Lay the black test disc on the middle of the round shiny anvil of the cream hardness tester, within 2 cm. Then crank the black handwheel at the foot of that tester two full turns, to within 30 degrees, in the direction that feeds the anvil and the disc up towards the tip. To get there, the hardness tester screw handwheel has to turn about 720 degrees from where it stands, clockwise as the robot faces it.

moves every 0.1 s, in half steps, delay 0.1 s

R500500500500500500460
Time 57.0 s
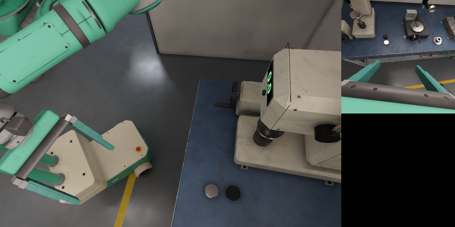C562 R435617273545585474455497411128e471559359

R511508499498500499460
R528520501498500496460
R550536501498500493488
R567548499495500490500
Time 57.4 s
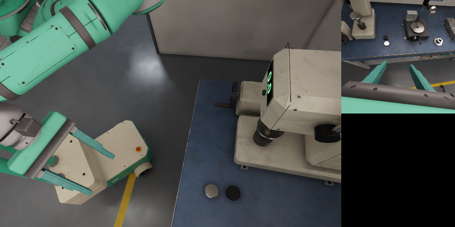C562 R440622273548584474455497411080e473562362

R578558501495498488500
R584562501495498488500
R586562498495498488500
R589562501495500488500e513536540
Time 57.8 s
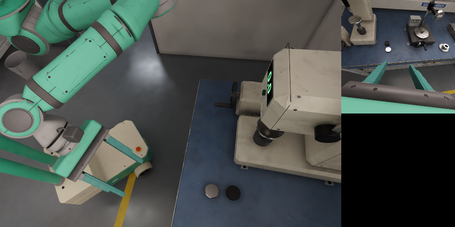C562 R458635273555579472456498410080e477571370

R587562501493500486500
R587564501493500486500
R587564501493498486500
R588562499493498486500
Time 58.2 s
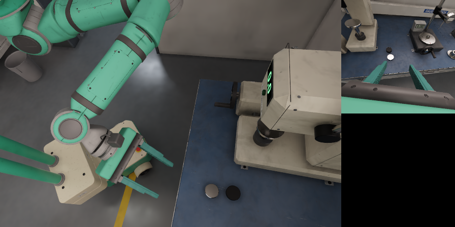C562 R477649273562572469457499410080e479580378

R588562499495500488500
R589564501495500488500
R587562501493498486500e503542518
R587562501495498485500
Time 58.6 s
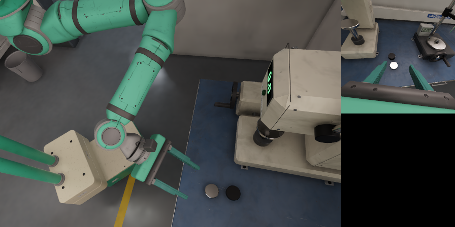C562 R495662273569564467457499410080e481590383

R582560500495498488500
R577554500495500488500
R561544500495500490500
R544532501495500493500
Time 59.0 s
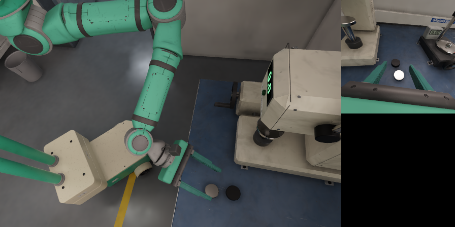C562 R511674273574557466458500409080e481599385

R527516499
hold
hold
R500500500
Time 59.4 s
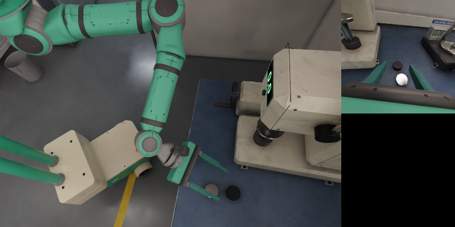C562 R515676273575556465458500409080e481601386

hold
R503502500
R510512495
R520524489
R530536484
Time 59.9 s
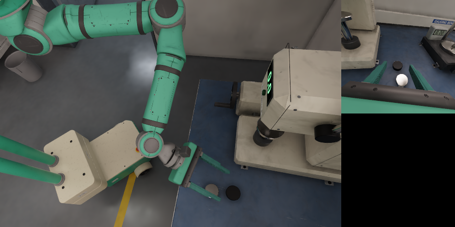C562 R517679272575556465458500409080e480603385

R537542482
R536542483
R532538485
R523530488e497514482
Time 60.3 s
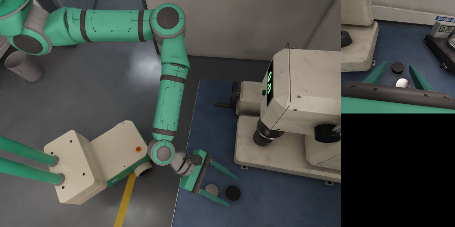C562 R524688268575556465458500409080e480609381

R515518492501500498500
R507508498
hold
hold
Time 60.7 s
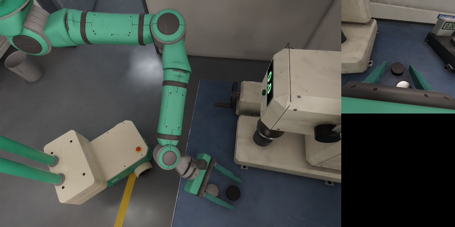C562 R526690267576556465458500409080e480610379

hold
R500498500500500500460
R500498500500500500460
R500500500500500500460
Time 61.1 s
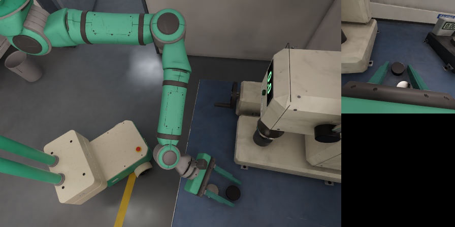C562 R526690267576556465458500409050e480610379

R500500500500500500460
R500496500500500500490
R496476502500500500490
R492450503500498500490
R491424511
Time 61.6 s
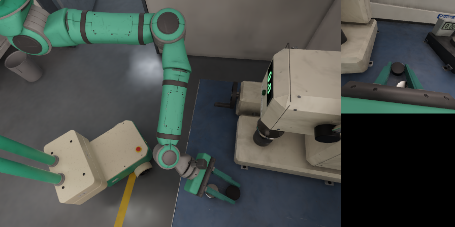C562 R526687267576556465458500409047e480607380

R490408521
R497402537
R504404551500498500500e497426556
R511414567e492428567
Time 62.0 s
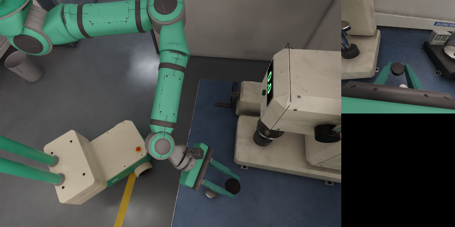C562 R524668273576556466459500409047e480593389

R516426580498498499500e486436580
R524438589498498499500
R528448593500498500500
R530454597500498500500
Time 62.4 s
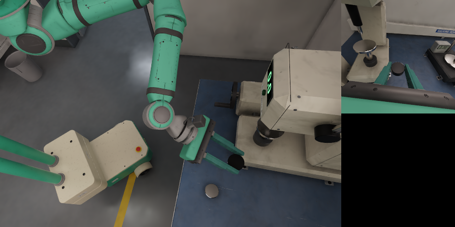C562 R528653290576555467460500408047e476580408

R530458597500498500500
R528462590500498500500
R526464580
R519474561
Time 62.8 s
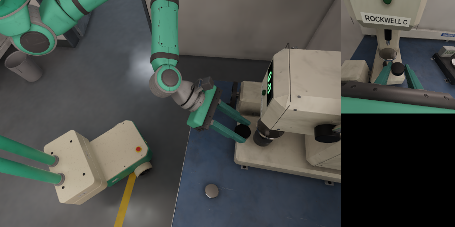C562 R534645310576556468461500408047e469573426

R513482540500498500500
R506492518
hold
R500498500
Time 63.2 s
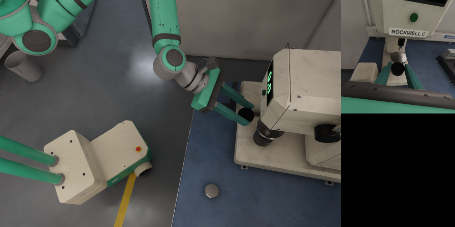C562 R536642317577556468462500408047e466570430

hold
R504498498
R519498493
R536500486
R550500479e514502472
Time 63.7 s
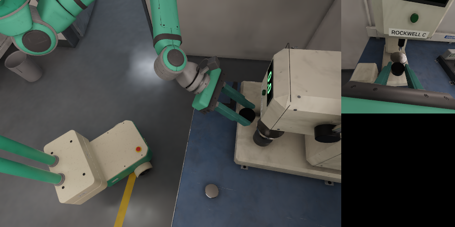C562 R539642316577556468462500408047e467571428

R555500476e516502466
R556504477e516508466
R550508479e516514472
R535514488e511518481
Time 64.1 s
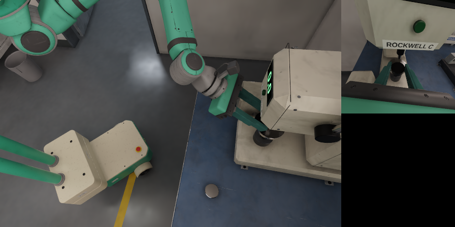C562 R551643312577556469462500407047e471572421

R518516492e509516489
R507510498
hold
R499502502500500500500
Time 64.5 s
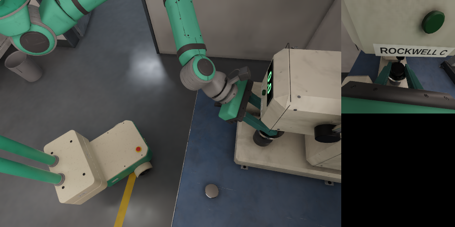C562 R554645310577556468462500408047e472574420

hold
hold
R500502500500500500521
hold
hold
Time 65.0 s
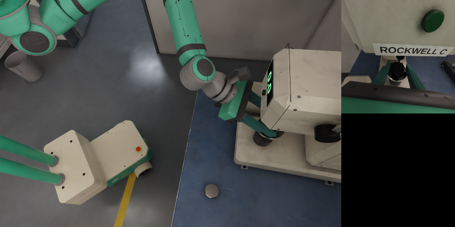C562 R554646310577556468462500408068e472575420

hold
R496500502
R481498510500498500500
R460494519500496500500
R435492529499494502500
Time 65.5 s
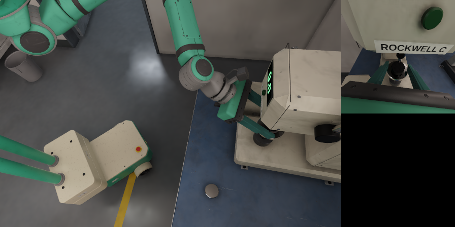C562 R552645311577555469463500407068e471574422

R422494538500492503500
R415502546502492501500
R415514553502492501500
R420528563500492500500e478506544
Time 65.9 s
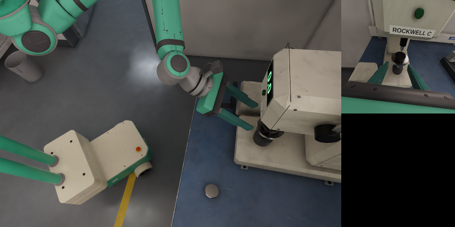C562 R535645320578556473468500405068e466573431

R428538565500492500500e481516544
R437550567502490501500
R446558569500490503500
R455560567500492503500
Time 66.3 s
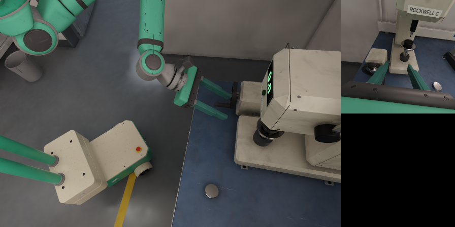C562 R520654334580556478474500403068e462579440

R466560561502492501500
R489562543
R512558526
R529548509500498500500
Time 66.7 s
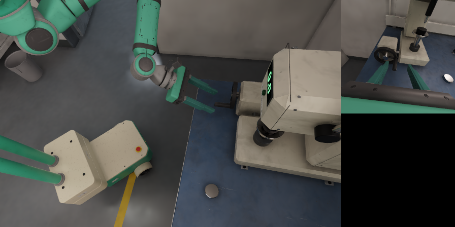C562 R515667345580557482478500402068e459589447

R535536499
R535526493
R528518495
R514510496
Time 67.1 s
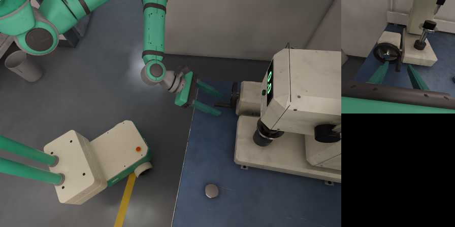C562 R522674345580557483479500402068e461593445

hold
hold
R500500500500500500460
R500500500500500500460
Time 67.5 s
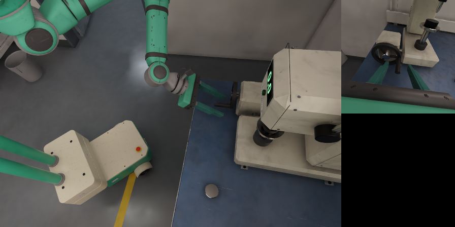C562 R523675344580557482479500402056e461594445

R500500500500500500460
R500500500500500500472
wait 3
R500506500
R500516500
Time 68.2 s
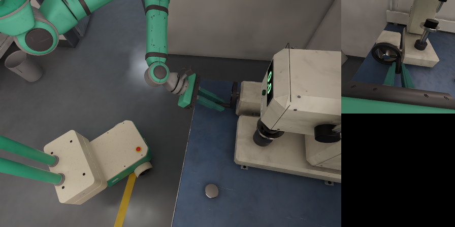C562 R523675344580557482479500402018e461594445

R500532506
R504546514499500502500
R507552532
R512556553
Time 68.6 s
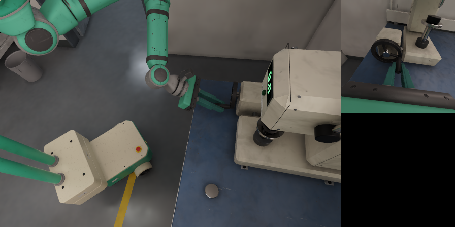C562 R523681345581556482478500402018e460600446

R517542573
R521520586e456478554
R521494586
R517468578
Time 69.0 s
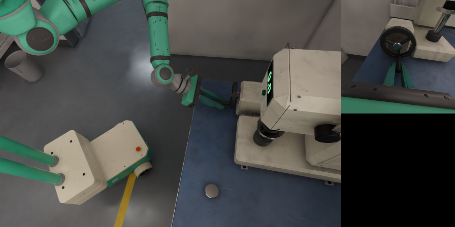C562 R526689358580557483478500402018e453599455

R513450561
R510438543
R506428524
R502420504
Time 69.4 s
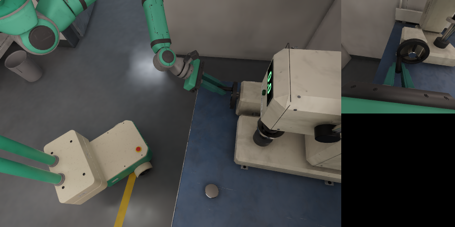C562 R528679368580558483479500402018e447586460

R497422479
R493428457
R487442436
R484462420
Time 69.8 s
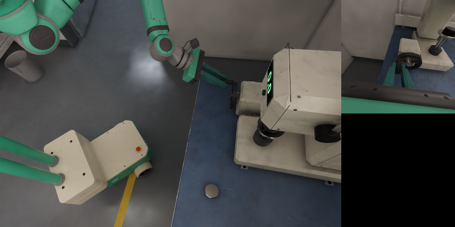C562 R528666366579559483479501402018e448576457

R482490413
R481516415e553536445
R485540429
R489556446
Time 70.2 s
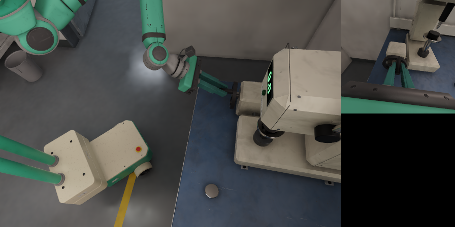C562 R524664349580557484479502402018e459578445

R493568465
R496574486
R501576508
R507578532
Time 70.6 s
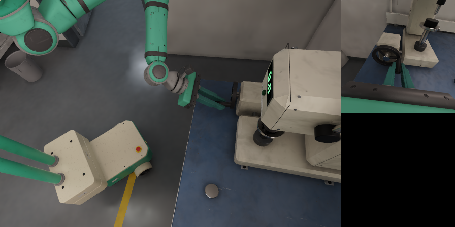C562 R523676345581556483479501402018e462592442

R511564554
R515546574
R519520585
R518496587
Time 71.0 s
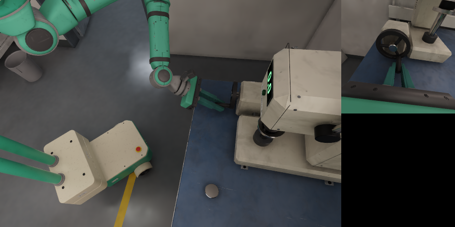C562 R525688354581557482478500402018e456597451

R515472574
R513452561e462432538
R510438543
R506426524
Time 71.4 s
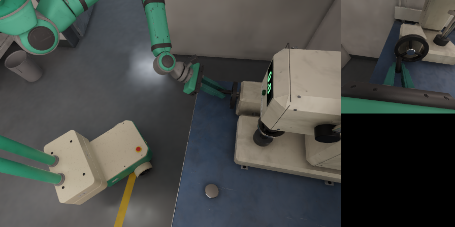C562 R528682367580558483478500402018e450586458

R502420501
R497420479
R491430455
R487442436
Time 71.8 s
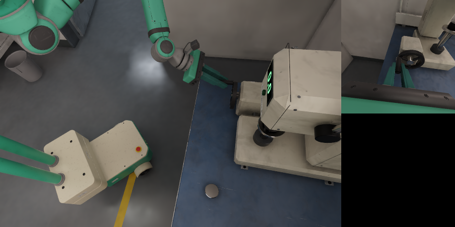C562 R528668366579559483479501402018e449571455

R484464420
R482490416
R483516419
R485538429
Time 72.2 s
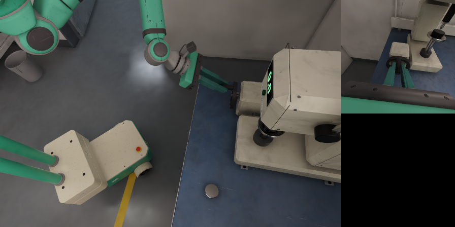C562 R525662353580557484479502402018e457571445

R489552448e539558465
R494556471
R497550485
R500544494
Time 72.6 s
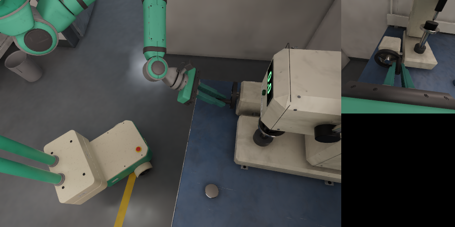C562 R523671345581557483478501402018e463582440

R500530500
hold
hold
hold
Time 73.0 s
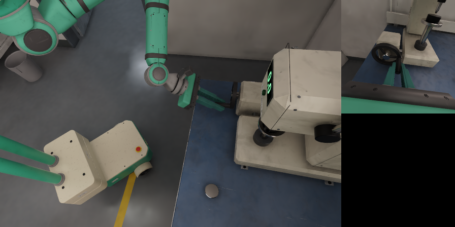C562 R523675344581556483479501402018e463585440

R500506503499500504540
R500504503499500504540
R502500501500500503540
R498494499500500500540
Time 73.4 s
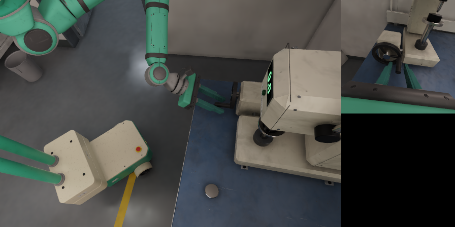C562 R523675345580557482479500402058e463584440

R492480501500500500540
R480462504500500500537
R469440508
R461426509
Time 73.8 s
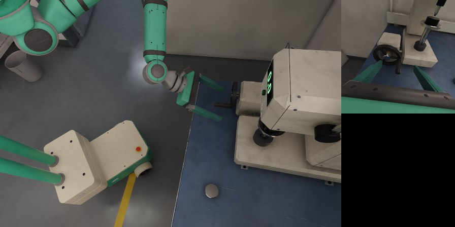C562 R520670345580557483479500402128e461578442

R460420510
R461422509e469442521
R468438507e471472528
R478456504e479486521
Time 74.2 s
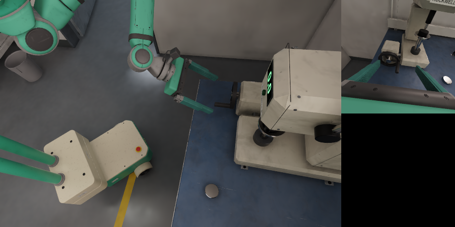C562 R512653347580557482479500402128e455567446

R490476502
R497492500500500500500
hold
hold
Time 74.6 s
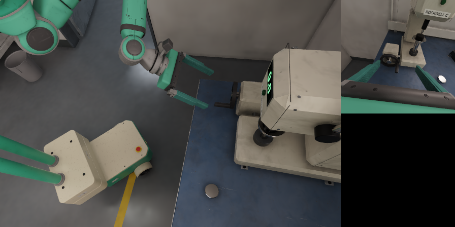C562 R510649348580557482479500402128e453565447

hold
hold
hold
hold
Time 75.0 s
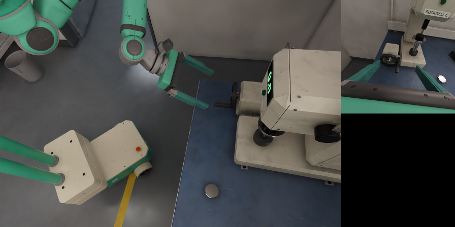C562 R510649348580557482479500402128e454566447

hold
hold
hold
hold
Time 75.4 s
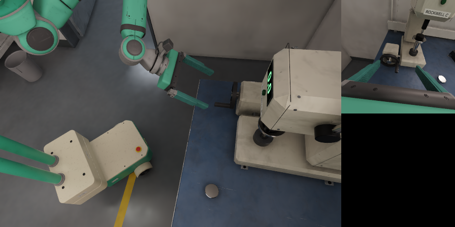C562 R510649348580557482479500402128e454566447

done
